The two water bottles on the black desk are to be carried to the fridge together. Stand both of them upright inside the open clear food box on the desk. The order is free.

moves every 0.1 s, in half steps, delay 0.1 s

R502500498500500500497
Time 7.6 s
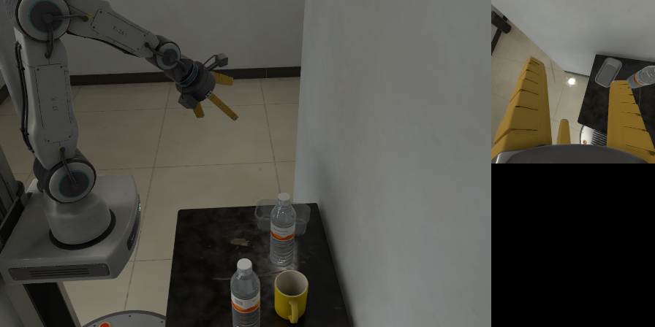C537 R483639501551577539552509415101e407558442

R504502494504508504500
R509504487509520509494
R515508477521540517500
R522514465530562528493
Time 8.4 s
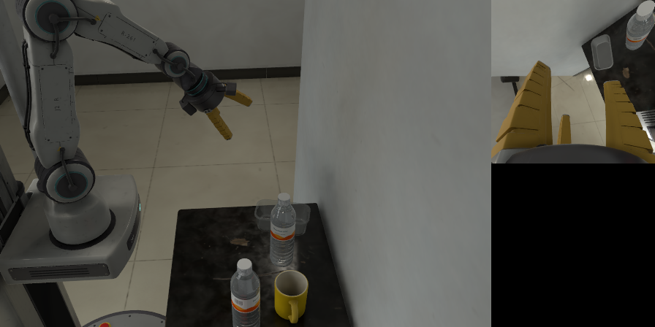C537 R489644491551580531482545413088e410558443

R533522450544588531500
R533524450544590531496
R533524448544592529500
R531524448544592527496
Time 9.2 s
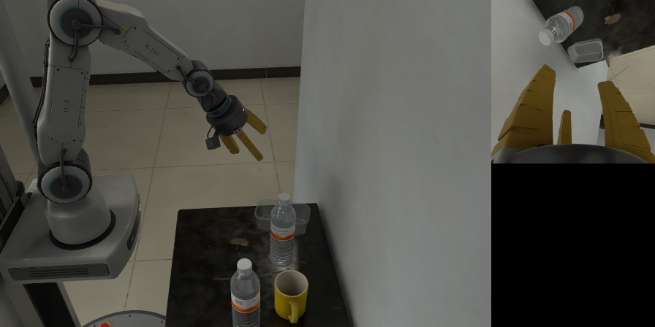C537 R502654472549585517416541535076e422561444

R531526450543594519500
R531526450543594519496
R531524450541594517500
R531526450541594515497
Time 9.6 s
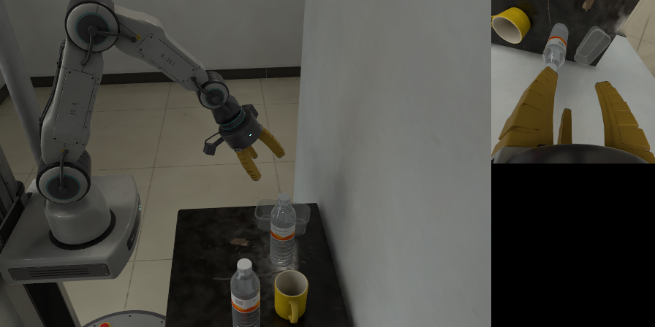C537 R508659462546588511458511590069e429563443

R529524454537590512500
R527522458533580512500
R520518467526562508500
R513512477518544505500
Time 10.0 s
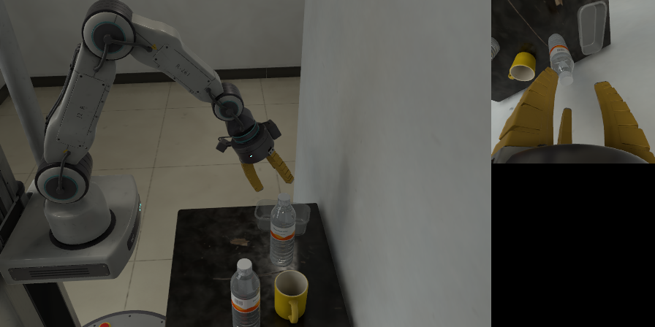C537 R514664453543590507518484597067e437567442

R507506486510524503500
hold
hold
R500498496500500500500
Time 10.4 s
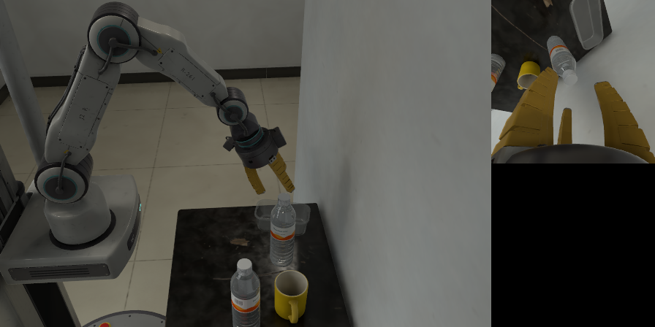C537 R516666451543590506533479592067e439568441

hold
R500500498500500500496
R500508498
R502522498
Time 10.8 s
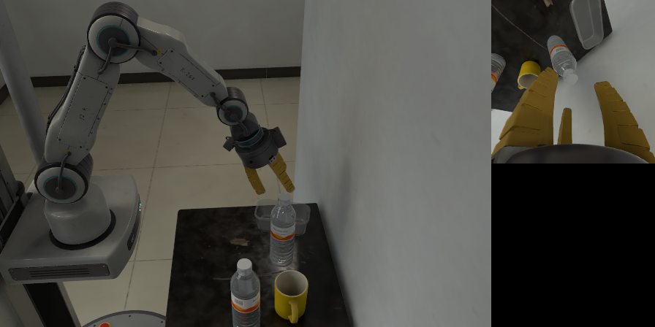C537 R516666451543590506533479592067e439568441

R506540498
R508558500500500500493
R508560500
R508550500500500500460
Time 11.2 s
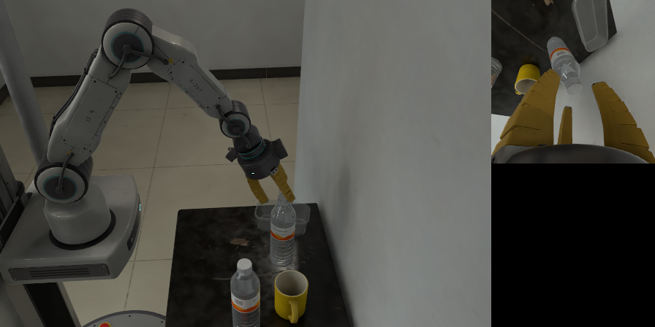C537 R517675451542590506533479592059e445571441

R508536498500500500460
R506524498500500500460
R502512498500500500460
R500504500500500498461
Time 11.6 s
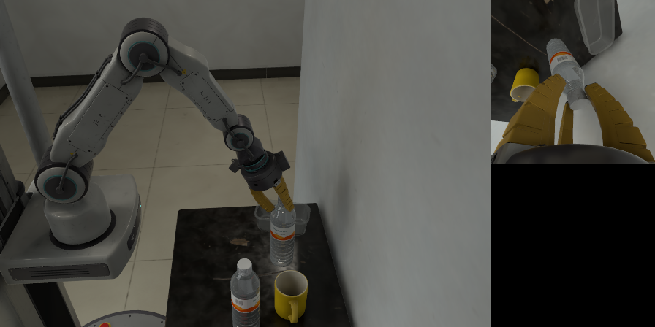C537 R518682451542590506533479592035e451576442

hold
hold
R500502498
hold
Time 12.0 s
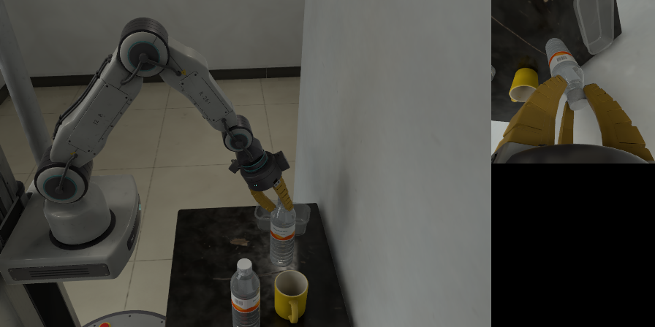C537 R518682452543590506533478592033e451576442

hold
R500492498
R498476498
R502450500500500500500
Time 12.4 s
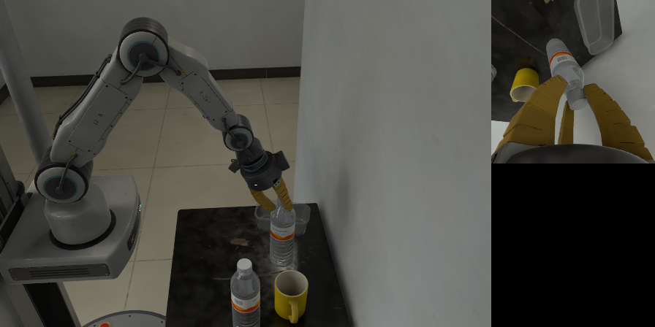C537 R518682451542590506533479592033e451575442

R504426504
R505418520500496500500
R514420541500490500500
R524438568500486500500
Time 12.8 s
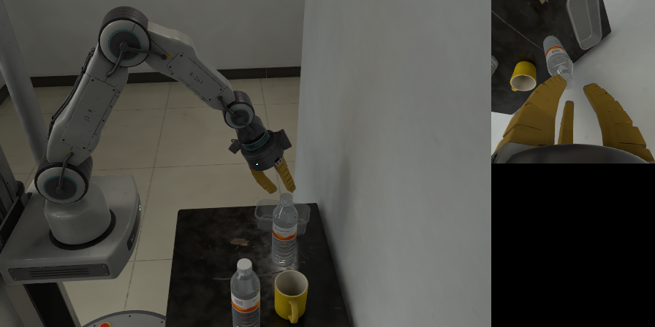C537 R519666455543590507531478593034e443570442

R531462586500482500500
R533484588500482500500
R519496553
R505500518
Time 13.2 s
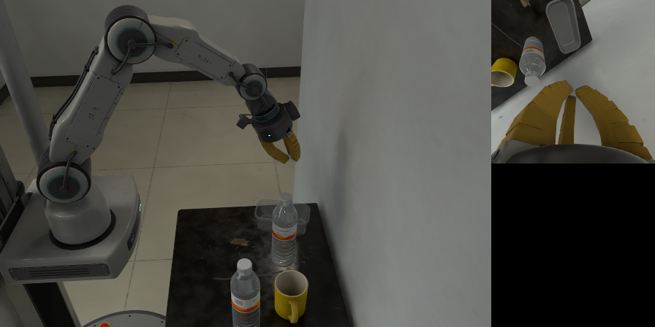C537 R526659471541590511520479596004e444571447

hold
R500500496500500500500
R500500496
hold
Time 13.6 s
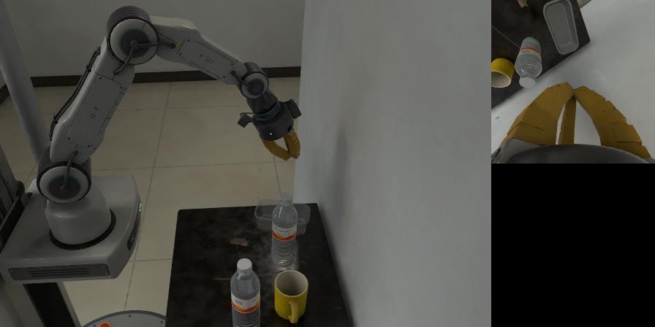C537 R526659472541590512520479596001e445572448

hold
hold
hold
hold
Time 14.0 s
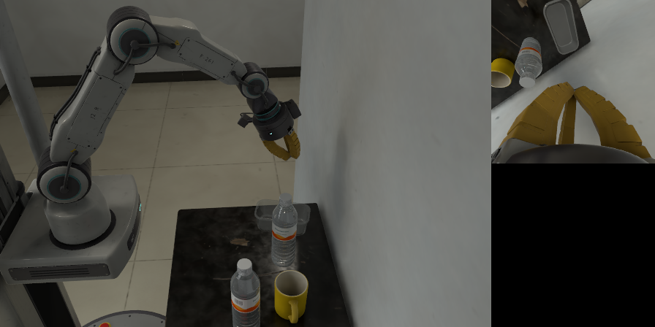C537 R526659472541590512520479596001e445572448

R495500486500502500540
R488504471500506500540
R477510446500510500540
R470518428500514500540
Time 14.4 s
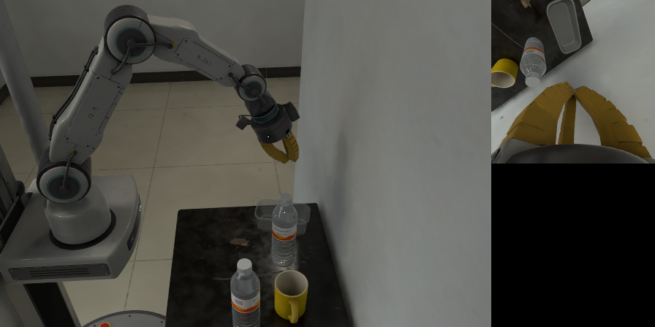C537 R524660468542590511522479595006e444571447

R468520426500514500540
R472522434500514500540
R481518449500510500540
R488514465500506500500
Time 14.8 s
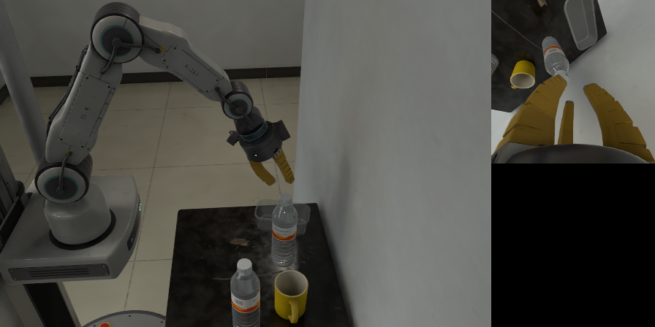C537 R518664454543590507532478592039e440568442

R495506482
hold
R500500496
hold
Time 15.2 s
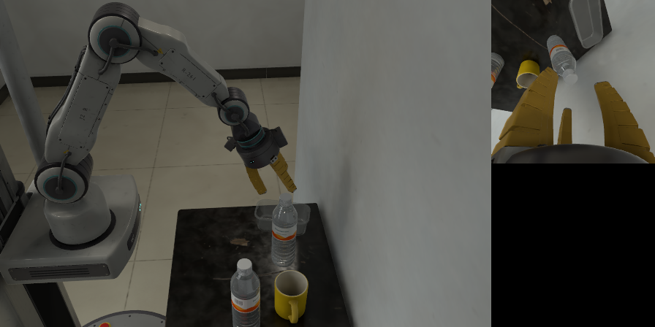C537 R516665451543590506533478592068e440568441

hold
hold
hold
R502500496
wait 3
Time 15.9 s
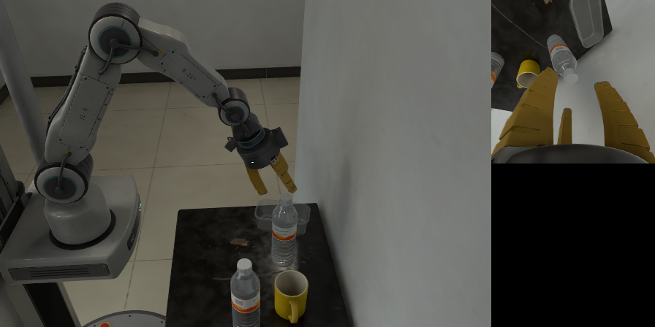C537 R517666451543590505533479592068e440568441

R500514498500500500496
R500530500
R504548500
R508558500
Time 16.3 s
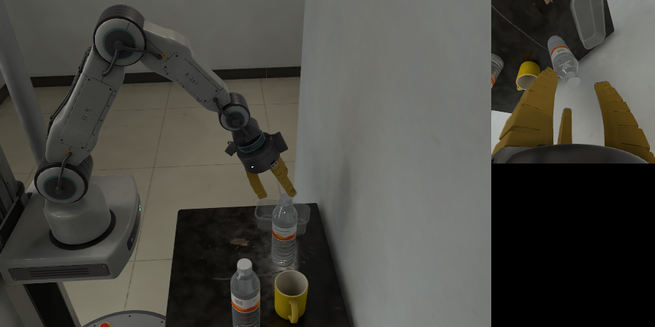C537 R517670451543590505533479592068e442569441

R510556501
R510546501500500500460
R506530500500500500460
R504518498500500500460
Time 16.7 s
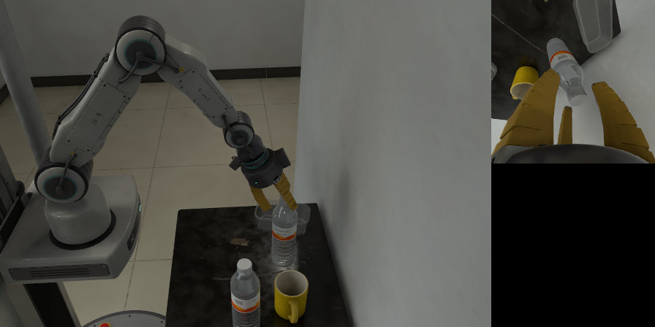C537 R519681451543590505533479592057e450575442

R500508498500500500460
R500502498500500500460
R500500498500500500463
hold
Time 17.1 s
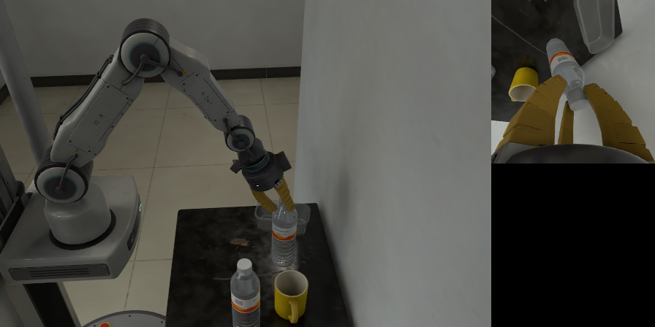C537 R519682451543590505533479592034e451576442

hold
R500498498
R500492498
R500486498
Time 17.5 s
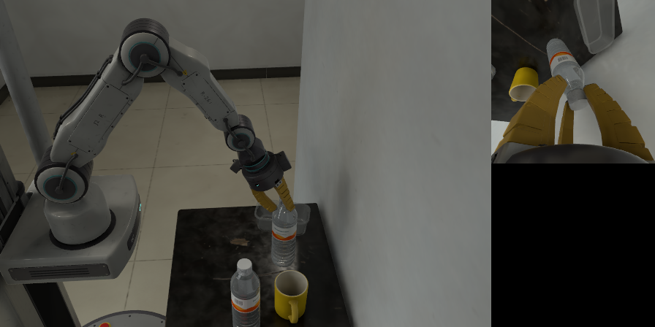C537 R519682451542590505533479592033e451576442

R502480498
R500482498
hold
R498492500
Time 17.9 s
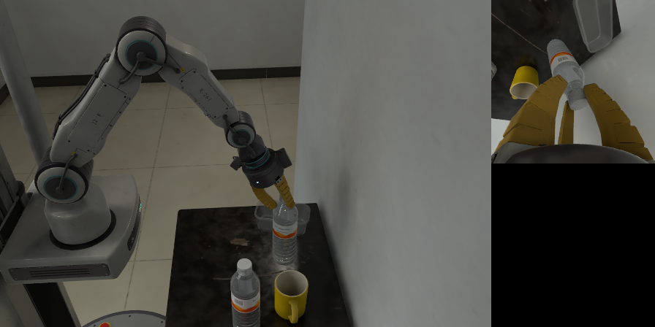C537 R519680451542590505533479592033e450575442

hold
hold
R500496498
hold
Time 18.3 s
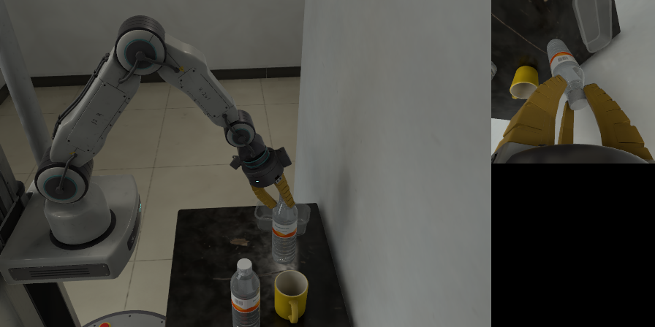C537 R519679451542590505533479592033e450574442

R500488498
R498476498
R500456500
R500440504
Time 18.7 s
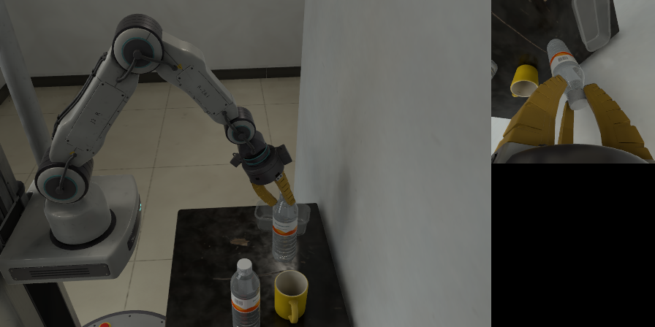C537 R519677451542590505533479592033e448574442

R507426522500496498500
R513422545500490498500
R522438569500486500500
R527462586500482500500
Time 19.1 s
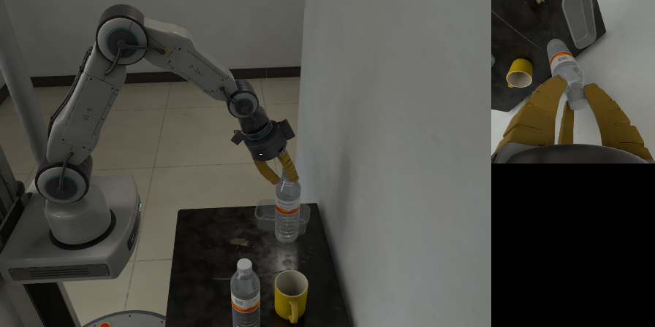C537 R521662458542590508529479593033e442569443

R528484592500482498500
R527494586500484498500
R520504571500486498500
R515510557500490498500
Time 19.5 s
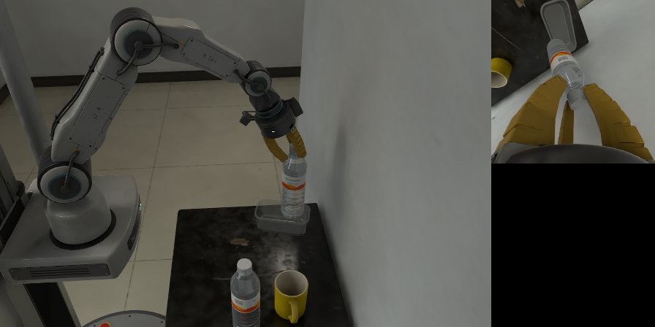C537 R527659474541591512518479596033e446573449

R508514535502494498500
R505512516
R500506504
hold
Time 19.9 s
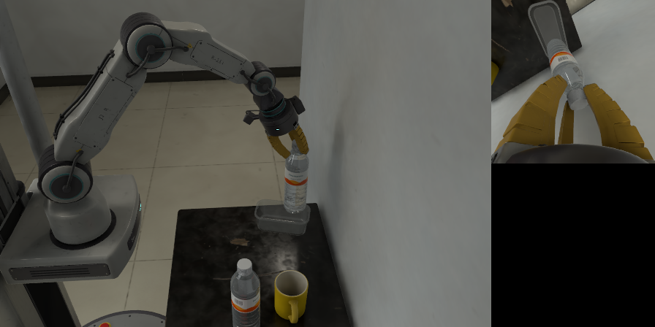C537 R530663483541590515513479597033e449576454

R498496496500500500500
hold
hold
R498496498
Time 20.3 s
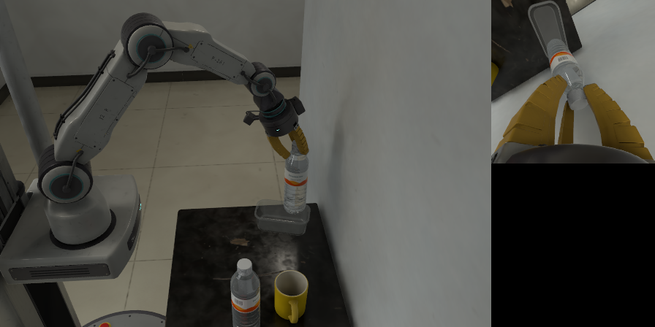C537 R530663483540590514513479597033e450577454

R498504498500498500500
R498514498
R500530498500498500500
R500540498500498500500
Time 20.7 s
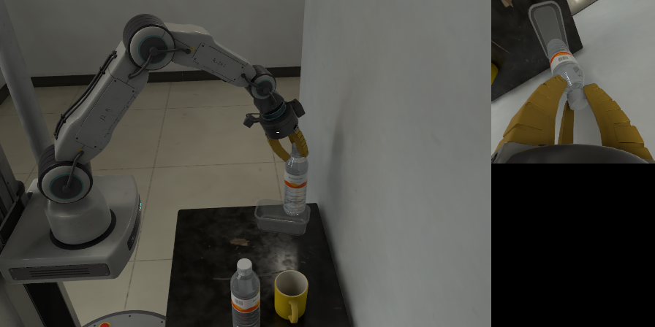C537 R530666483540590514512479597033e450577454

R498544498
R498538498
R498534498
R498528496
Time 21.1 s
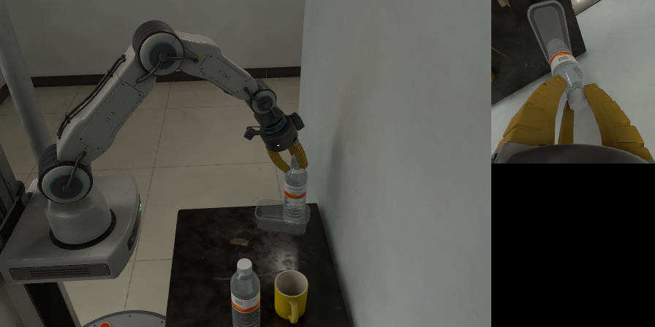C537 R530676483540591514512480597033e454581455

R498522496
R498514498
R498508498
R498504498
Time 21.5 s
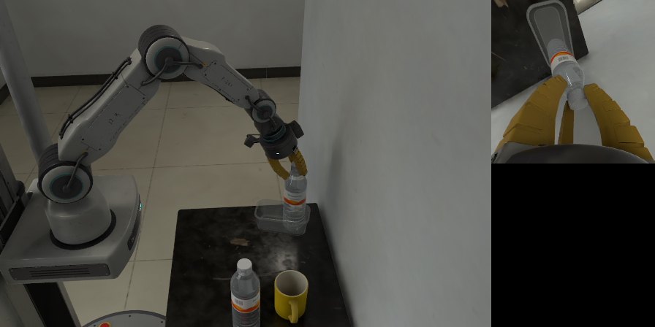C537 R530681483540591514512480597033e456584456

hold
hold
R498504498500500500516
hold
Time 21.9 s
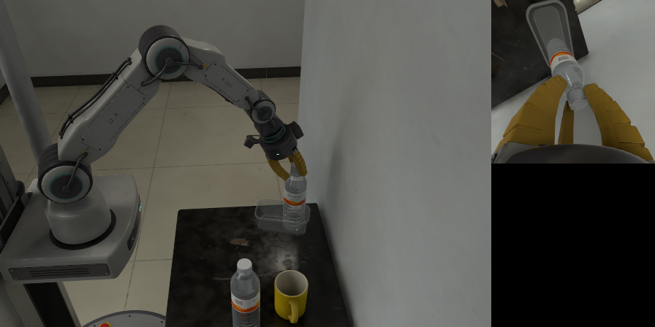C537 R530681483540590514512479597033e457584456

hold
hold
hold
hold
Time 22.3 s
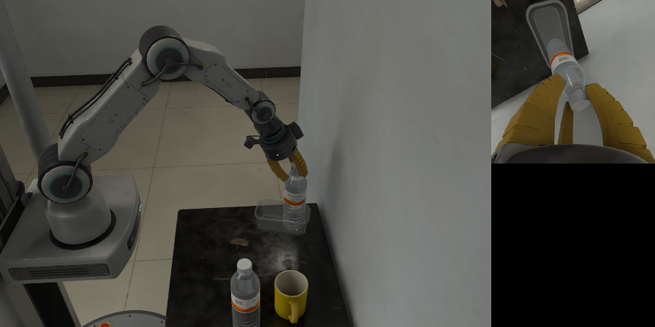C537 R530682483540590514512479597043e457584456

hold
hold
R500490498
R498478496
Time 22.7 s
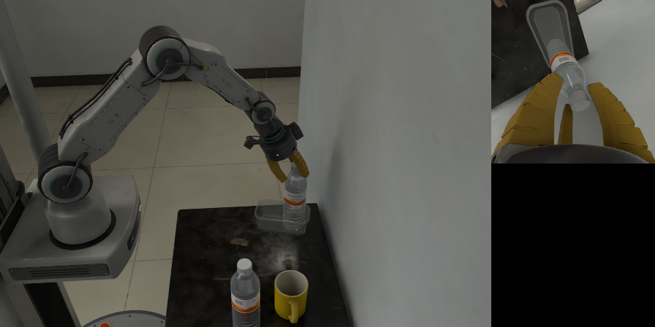C537 R529682483540591514512479597049e457584456

R496454496
R494430494
R487418479500502500505
R475424452500508502500
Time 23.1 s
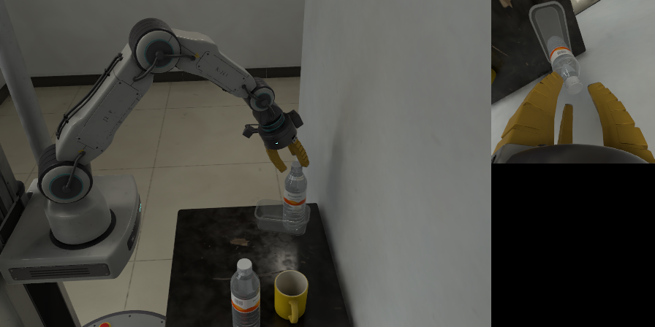C537 R529670482540590514512479597049e453580455

R465446426500514502508
R460474407500516500500
R456496399500518500508
R456504395500522502500
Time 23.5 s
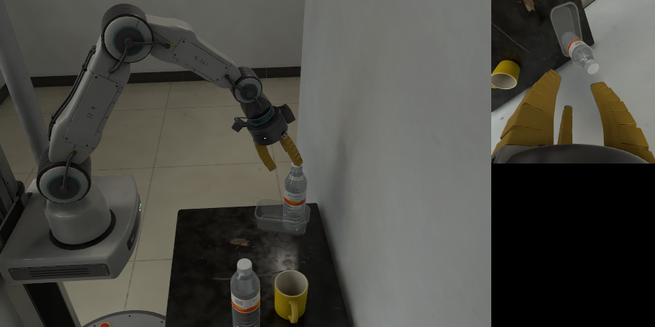C537 R521661467541590510521479596059e443570447

R456506393500522502500
R456508393500524502500
R456508393500524502503
R456508393500526500500
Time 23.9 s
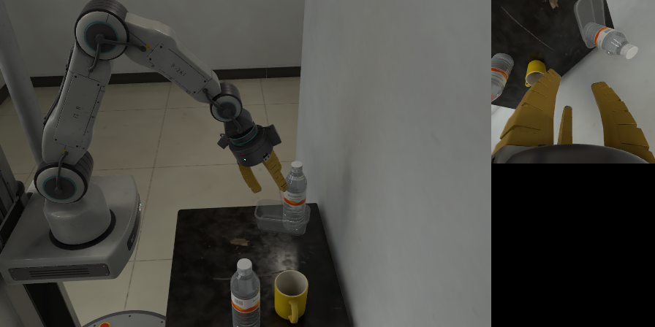C537 R511662445542591504537479590062e435565439

R456508393500528500500
R457508391500528502500
R457506391500528502503
R455506391500530500500
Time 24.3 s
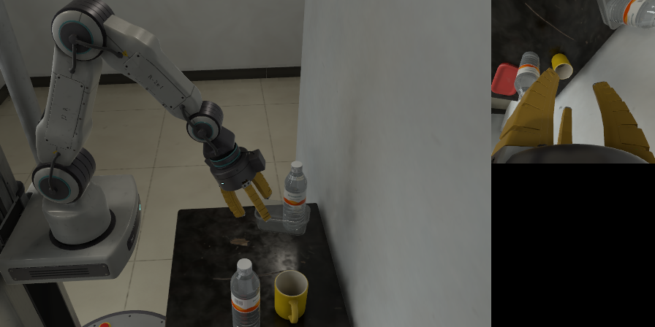C537 R501664424541591495555479581066e429563433

R456508397500530500500
R464506408500526502500
R470506426500520502500
R479504447500514500500
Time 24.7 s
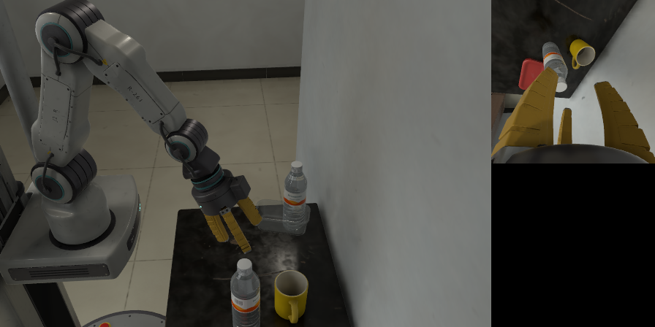C537 R493665405539591488570479569068e425562427

R488502465500508500500
R495500482500504500500
hold
hold
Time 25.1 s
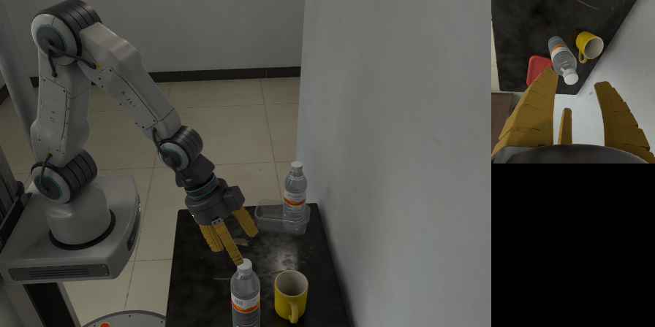C537 R491666400538591485574479565068e425562425

hold
R502514498500500500496
R504530498
R506548498
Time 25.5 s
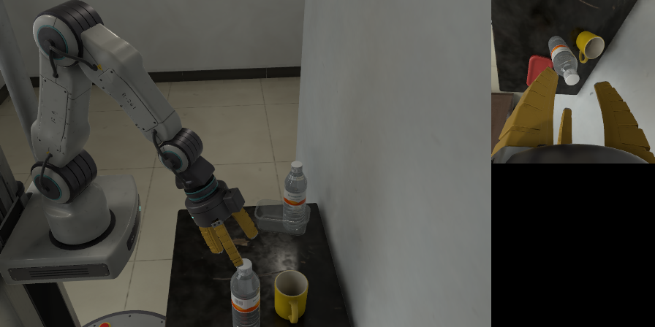C537 R491668400538591485574480565068e426562425

R508560498
R510558497
R510546497500500500460
R506530498500500500460
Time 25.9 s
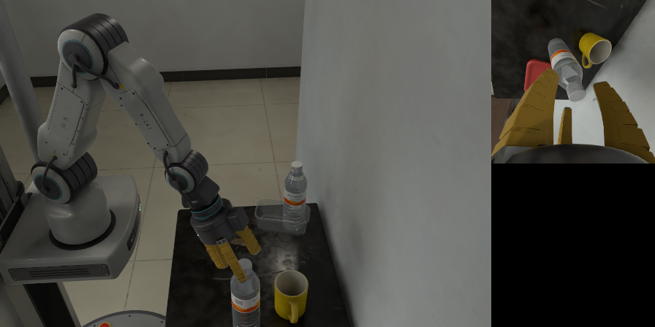C537 R492679399538591485574480565064e435567421

R504518498500500500460
R502508498500500500460
R500502498500500500460
R500500500500500500463
